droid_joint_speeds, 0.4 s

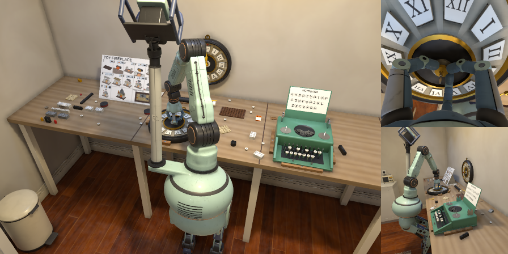R joints -39 18 123 -14 31 161, 289 253 816, 1 0 -100, -35 -94 -1, 17, tips 0 -20 130, 9 8 128, -8 16 129. Torso joints 182. Base. Camera -1063 -244 1858, 77 23 -60, 27 -96 -2

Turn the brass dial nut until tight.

[0.00, 0.00, 0.00, 0.00, 0.00, 0.00, 0.74, 0.000, -0.017, 0.003, 0.027, 0.009, 0.009, -0.036, -0.003, 0.008, 0.000, 0.000, 0.000, 0.000]
